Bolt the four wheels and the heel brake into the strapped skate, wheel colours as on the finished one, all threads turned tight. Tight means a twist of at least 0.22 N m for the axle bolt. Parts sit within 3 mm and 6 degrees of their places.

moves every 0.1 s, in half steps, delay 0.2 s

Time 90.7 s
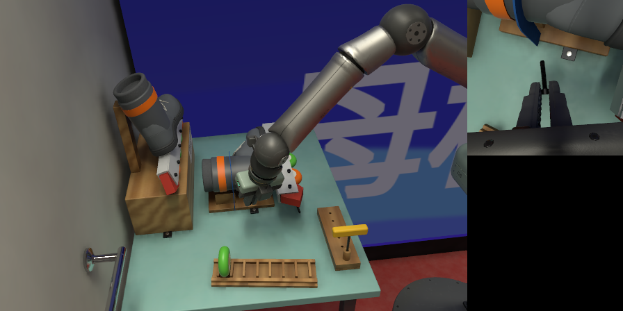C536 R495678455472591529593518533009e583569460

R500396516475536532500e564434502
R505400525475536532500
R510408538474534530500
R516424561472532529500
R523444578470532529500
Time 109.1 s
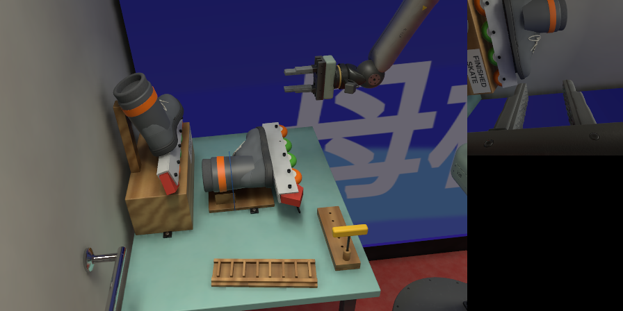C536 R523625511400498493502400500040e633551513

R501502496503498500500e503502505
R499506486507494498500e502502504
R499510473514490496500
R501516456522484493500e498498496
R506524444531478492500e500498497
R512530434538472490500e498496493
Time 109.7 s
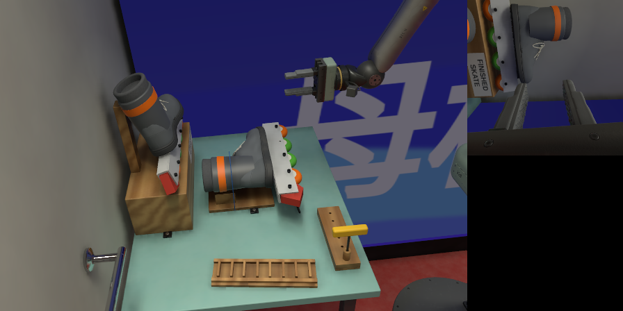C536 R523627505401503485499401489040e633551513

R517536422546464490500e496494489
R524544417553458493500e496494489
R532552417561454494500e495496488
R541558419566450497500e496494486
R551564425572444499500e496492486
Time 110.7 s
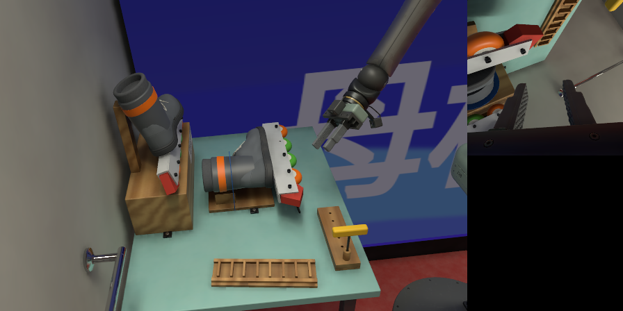C536 R545657468441558444552475419040e630547506

R545552512583418524500e496490480
R533542523581416528500e494490479
R521534528580416530500e496490478
R507522532576416531500e496492478
R492508530573416531500e497492476
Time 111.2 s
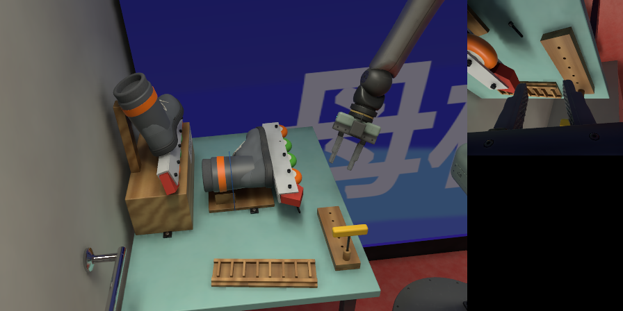C536 R556670471460585466592539488040e629545502

R481498526569420530500
R473488516565422532500
R468482509559426533500
R467478501553432530500
R467474493549440529500
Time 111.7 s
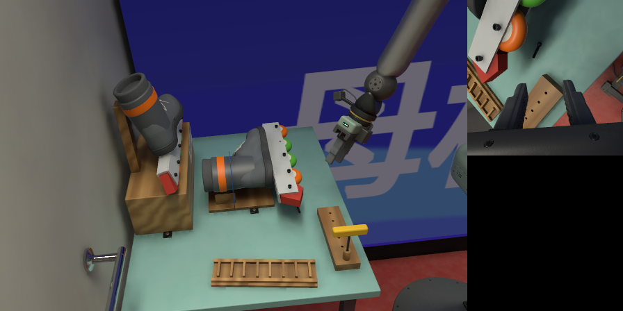C536 R550669477449585488550540576040e629543497

R469472487543446527500
R472474484537452524500
R477476483530460520500
R482480484524470518500
R488484487517478514500
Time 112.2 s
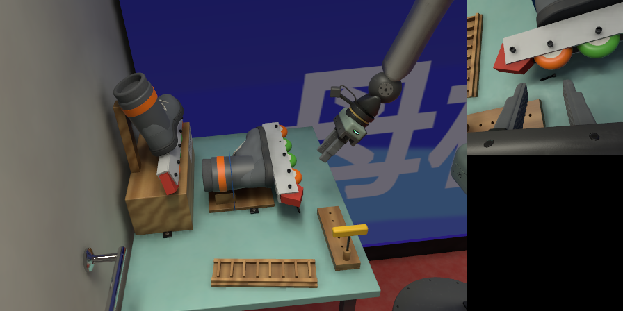C536 R542662474435575491498510599040e628542493

R491490489511484509500
R497494495505492504500
R498498499502498501500
hold
hold
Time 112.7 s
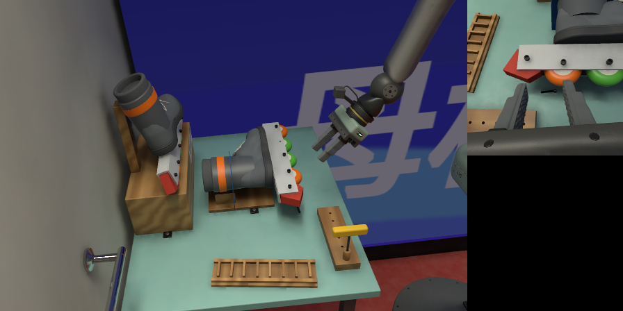C536 R540659471430571489485500599040e628542492

R501522498500500500513
R501546498
R500568500
R499580502e428556546
R493588499e420570550
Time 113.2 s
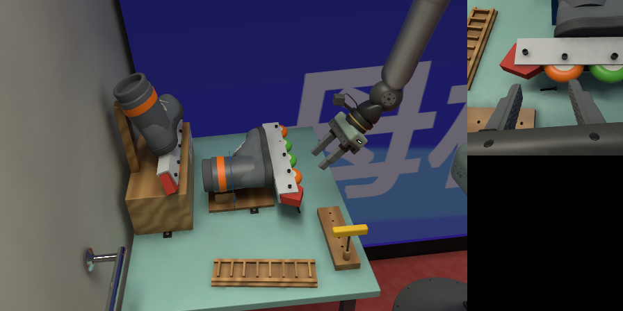C536 R540668471430571489484500599053e620547497

R483590498
R470580495
R460566494
R463548494
R473532495
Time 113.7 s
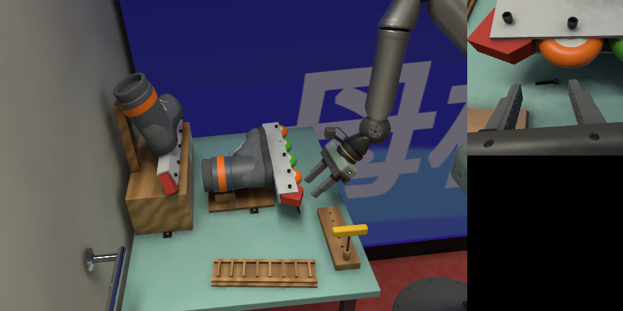C536 R534691470430571489484500599053e599567506

R484514497
hold
hold
hold
R496518499
R489536498500498500500
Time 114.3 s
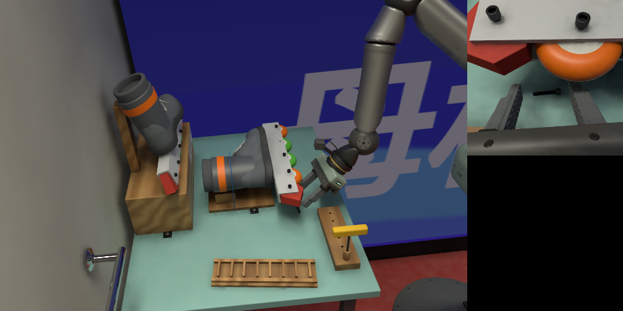C536 R530695470430571489485500599053e595571506

R486538498
R487530500
R493516499
hold
hold
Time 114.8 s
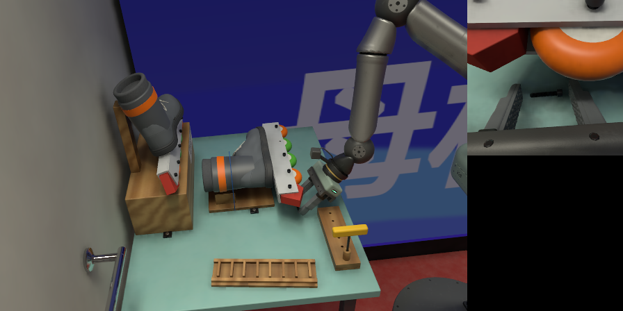C536 R527703469430571489484500599053e589579507

R500500500498500499460
R500500500498500499460
R500500500500500500460
R500500500500500500490
R500498500500502500490
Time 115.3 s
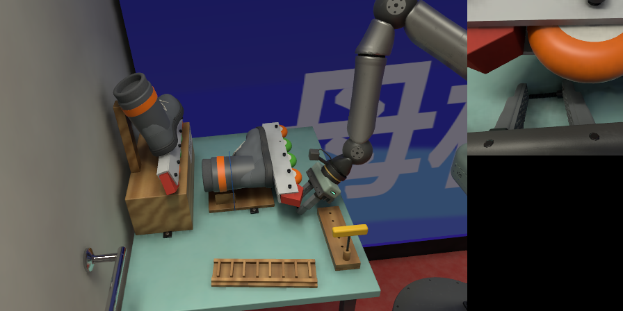C536 R527703469430571488484500599038e590579507

R503480503501508498490
R508466507500516497500e514462478
R514472517500534494500e507462461
R519486527501552493500e491470442
R523492528501562496500
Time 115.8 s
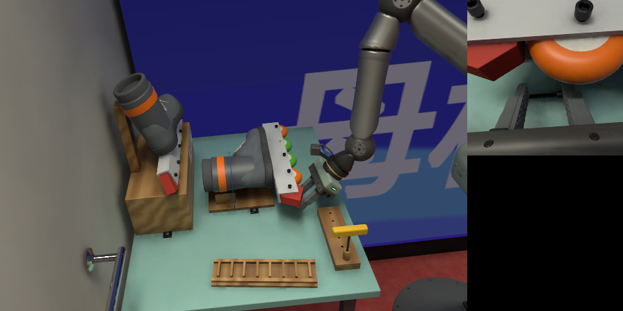C536 R529698471431573498498501600038e591573502

R525494529501564498500
R526494531502562501500
R526496528505560504500
R524504524505546504500
R520514520505532504500e481522494
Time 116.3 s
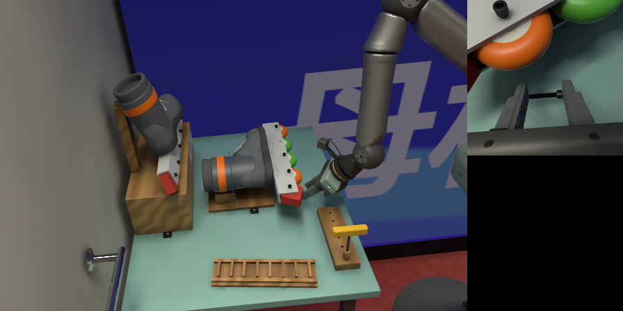C536 R536696479442573537553500585038e587570487

R512518513e485524503
R505518504500504500500e489518504
R498514499
R498514499
R500516500
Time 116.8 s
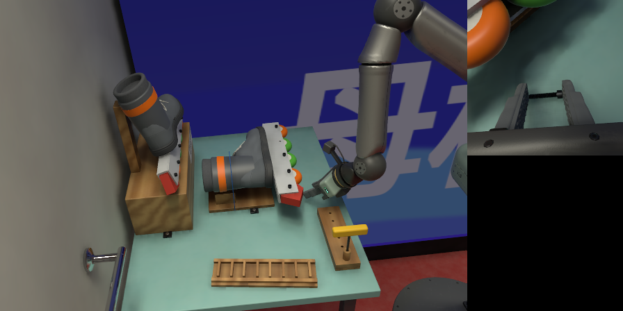C536 R538700482447571546565500576038e583575487

R500514500
R500508500
hold
hold
R500500500500500500515
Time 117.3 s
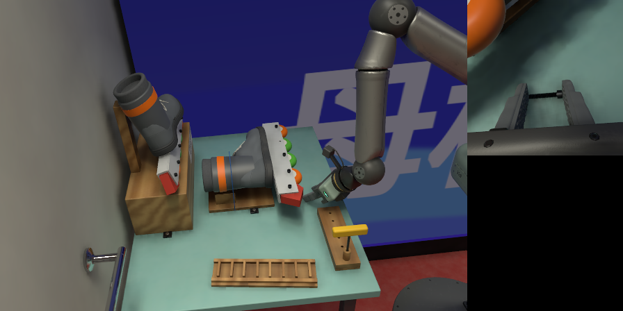C536 R538703482447571546565500576038e581577487

hold
hold
hold
R501498498
R507482495500498500500
R511468494500492497500
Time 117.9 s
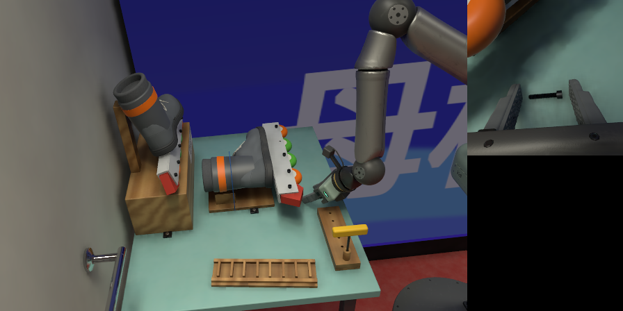C536 R538703482447571546565500576053e581577487

R510472495498474490500
R504484498495456485500
R505492504493448483500e547466546
R505496504493446486500e546476553
R503496505495444490500
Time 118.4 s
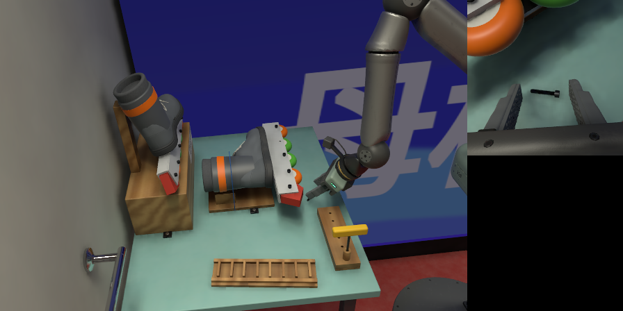C536 R540697481443578527540497592053e591567492

R503494505495444493500
R505494504494444495500
R505494504494444498500
R503494503493444502500
R503494503493446505500
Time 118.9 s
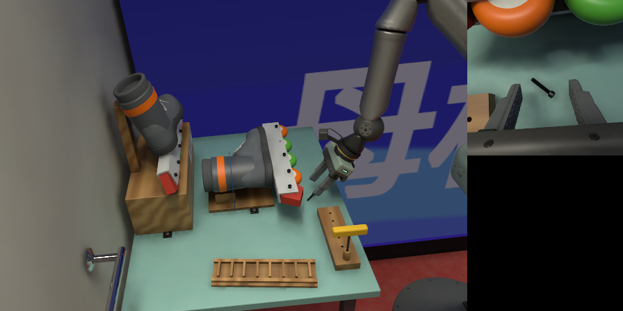C536 R542696482443582492487501599053e604565509

R505494504493446508500
R505492504492444512500
R505492507493446515500
R505492507491450516500
R502502507493462515500e570602579
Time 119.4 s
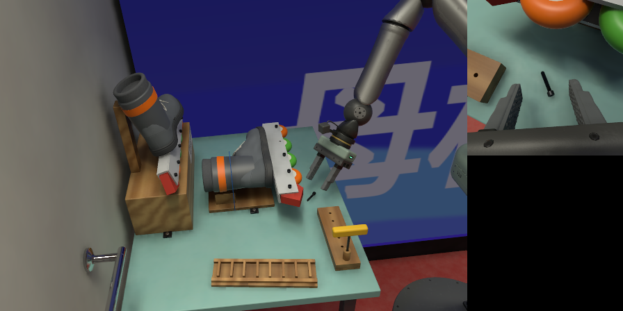C536 R543694483450576459439502579053e624581538

R499512510495478509500
R497510503497490503500
hold
hold
hold
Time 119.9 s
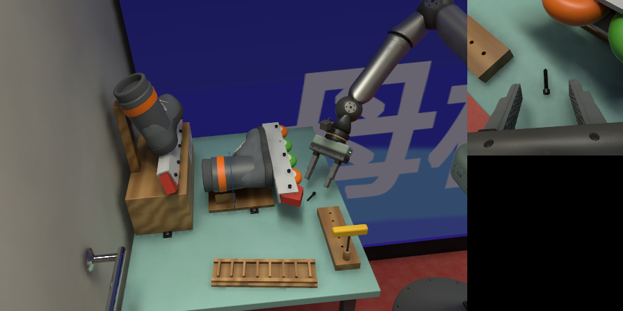C536 R543695485454571446424500565053e634598550

hold
hold
R501502498
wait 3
R494518495500500500471
R491534489500502500500
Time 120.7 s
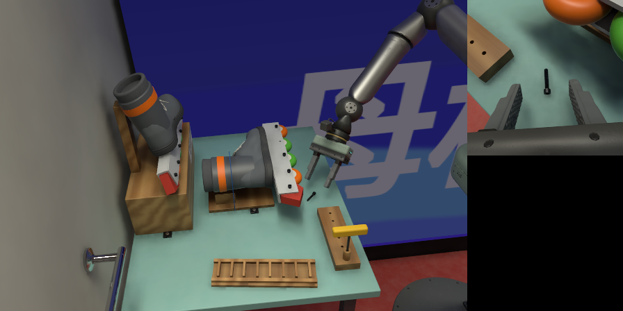C536 R543695485454571446424500565053e634598550

R489538488
R492530491
R495518496
hold
hold
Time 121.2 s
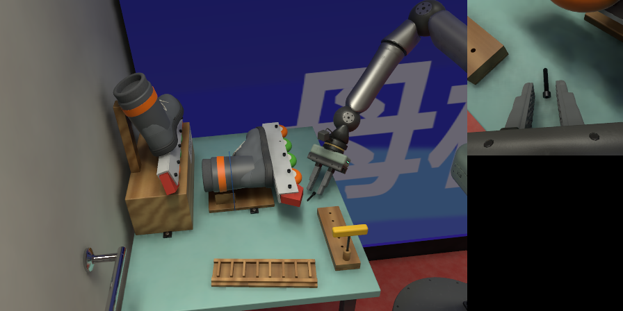C536 R541703482454571447425500566024e628603549

hold
R500500500500500500476
hold
hold
hold
R500486500
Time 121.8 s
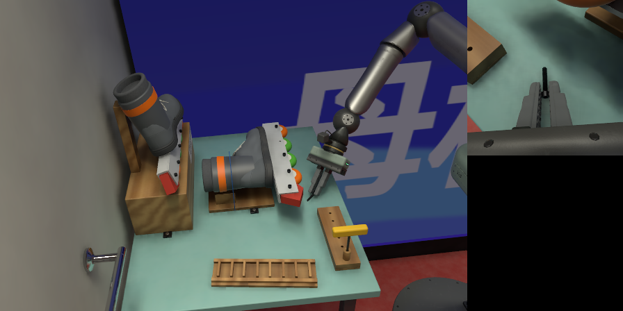C536 R541703482453571447425500566009e628603549

R502464501502498501500
R506446505511492509500
R512436510523480520500
R515436513532470527500
R515442513536464531500
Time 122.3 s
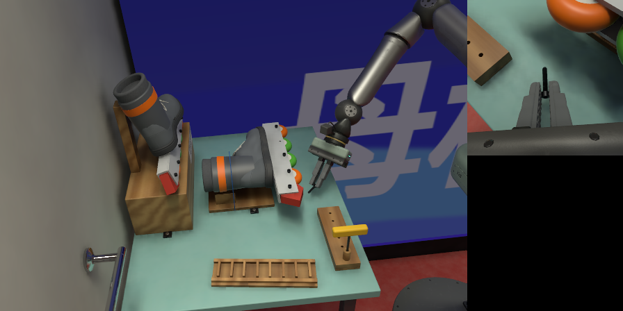C536 R543692484452572450421489560009e632592547

R514446512538464530500
R514446512539464528500
R512446513540464530500
R511448515542464528500
R510448516542462525500
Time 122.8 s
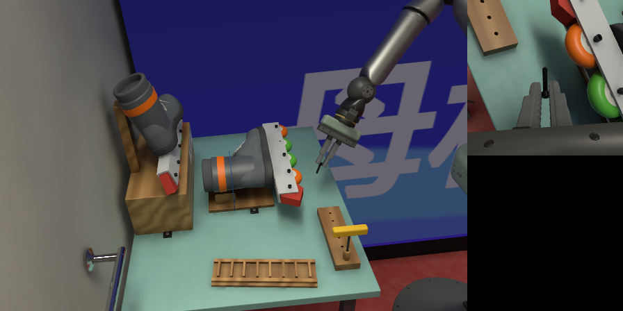C536 R547677487446574460416449518009e641575540

R507448519541462522500
R503450527541464522500
R498452530543462521500
R490460536544462519500
R481472544544462519500
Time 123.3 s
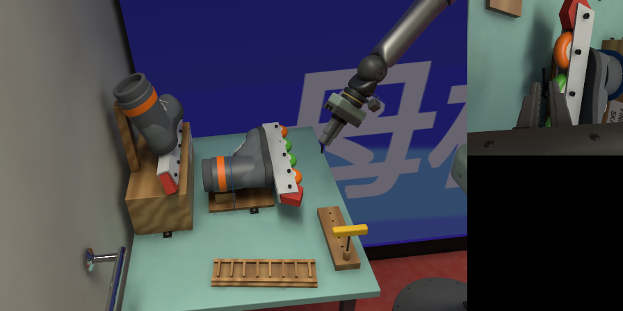C536 R548662494442576470432435465009e652566536

R471486546542462518500
R465496549544464517500
R461502545545464515500e478510507
R457506537546462514500e469510505
R453508536548462512500e460506500
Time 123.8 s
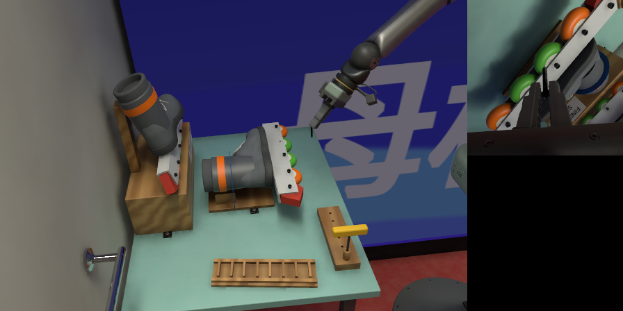C536 R540659506438577482464452420009e653570539

R450510528548462512500e454502495
R445512524546464511500e447504491
R439514522544466507500e441508492
R444518515534474503500e443516496
R460526510519486503500e458522503
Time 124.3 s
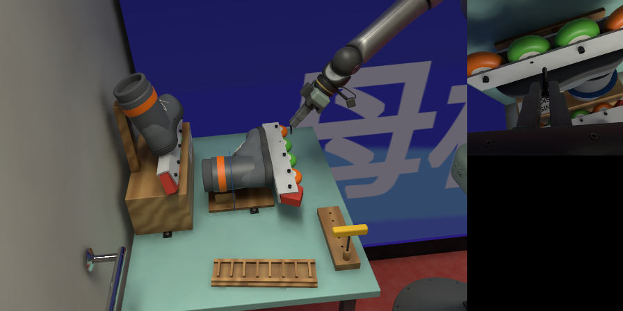C536 R525662514436576493501491400009e639573538

R478524507
hold
R500502500
hold
R500500500500500500500
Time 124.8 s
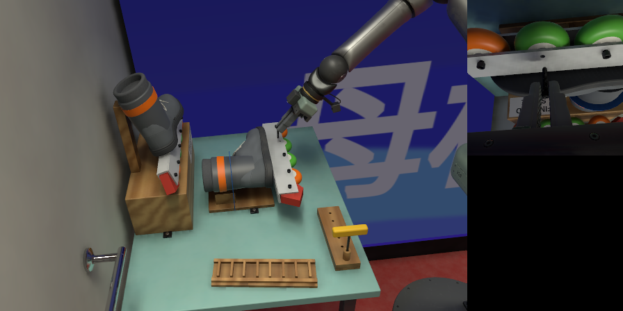C536 R519667515435576495507500400009e633576539

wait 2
R502502501
R504506501503500500500
R506508500
R506508500503500500500
R506510500504500501500
R504510501
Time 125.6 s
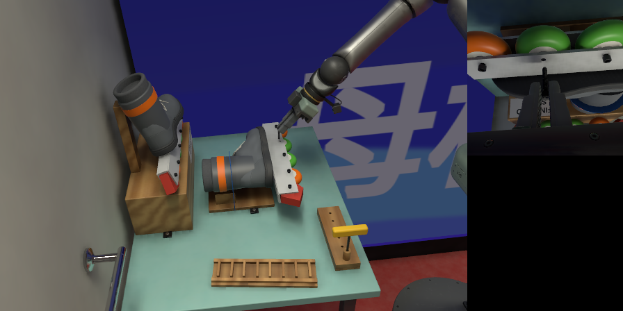C536 R520668515435576496507501400009e633576539

R502510501
R500510500
R500510500
R500508500
R500508500
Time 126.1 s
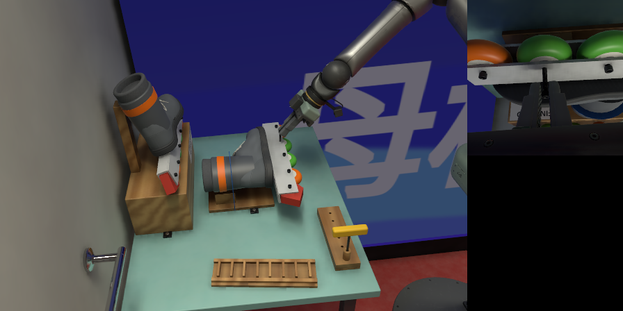C536 R521671516435576498507503400009e633579541

R500510500
R500510500
R500510500
R500510500
R500508500
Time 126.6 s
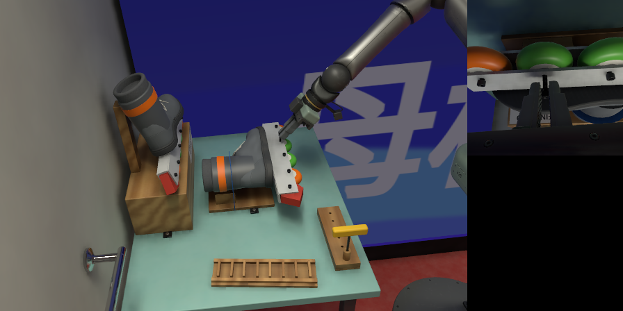C536 R521673516435576498507503400009e632581542

R500508500
R500506500
hold
hold
R500500500500500500533
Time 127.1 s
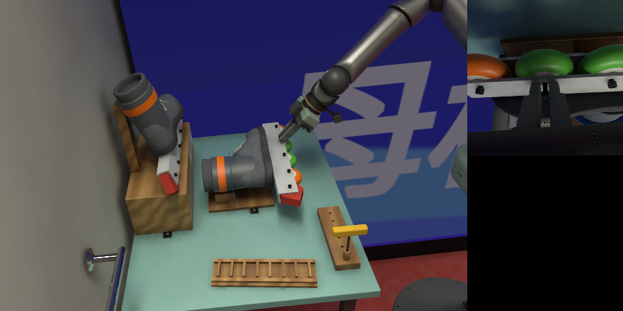C536 R521675516435576498507503400009e632583543

hold
hold
hold
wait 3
R507486495
R513470488e513472488
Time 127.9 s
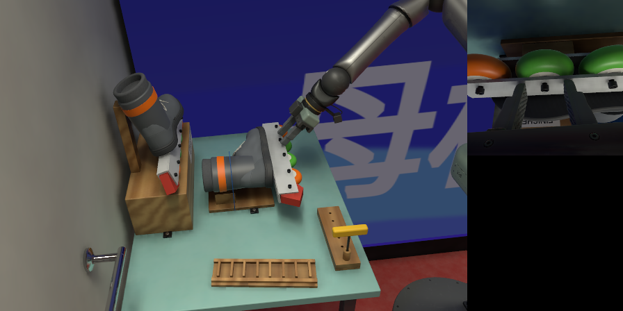C536 R521675516435576498507503400042e632583543

R520474462500500494500e504468483
R523488430499500489500e486470477
R525494410500500484500e471466467
R527496407501500480500e463462457
R528496406501500477500e458464453
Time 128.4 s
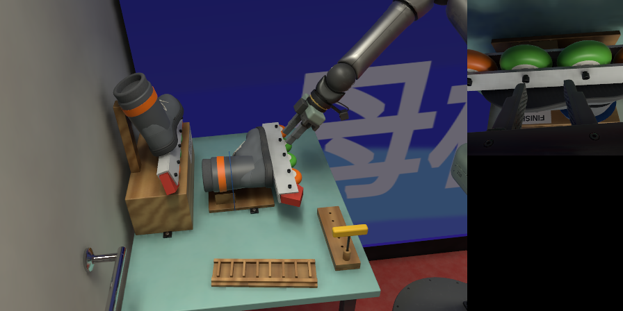C536 R526670504439579498507502400042e630574537

R530496404500500476500e457472455
R530494404500500476500e456478456
R530494404501500477500e454486458
R527496404501500477500e452492458
R527496404500502476500e449496458
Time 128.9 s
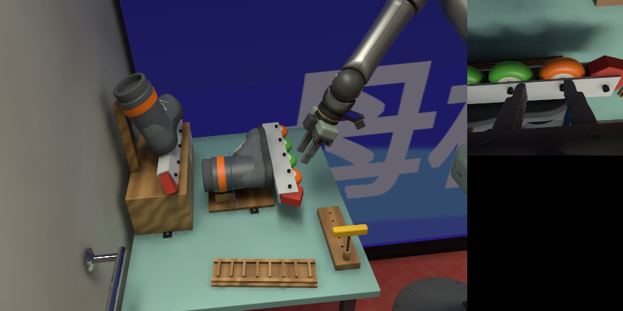C536 R534669478457590498507502400042e618567524

R528494406500502476500e449500458
R530494404501500477500e447504457
R530494404500500479500e447508454
R528494406501500477500e445510453
R528492406501500477500e444514449
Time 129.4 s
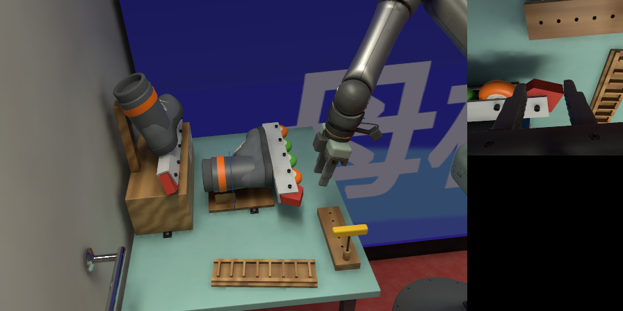C536 R542667451478598499507501400042e604567512

R530492404501500477500
R527494410500500482500
R524496417499500486500
R517508441499500492500
R507522467
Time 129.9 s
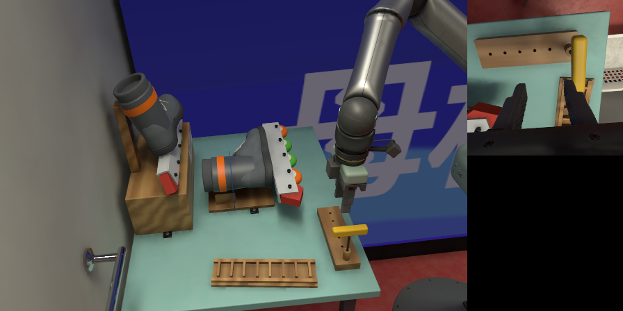C536 R550665425497600500507500400042e590571497

R503518487
R501506496
hold
hold
hold
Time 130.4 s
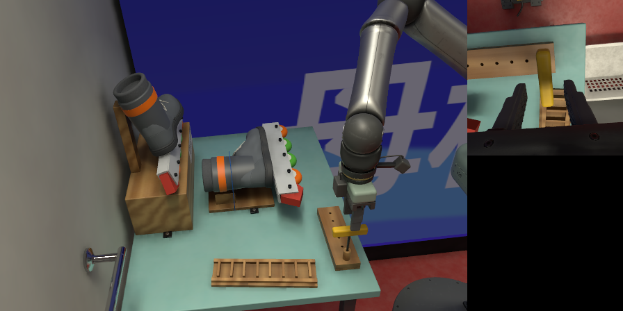C536 R552668419500600500507500400042e587572493

hold
R500516500
R500534500e486520501
R498542499
R498544499
R500546500
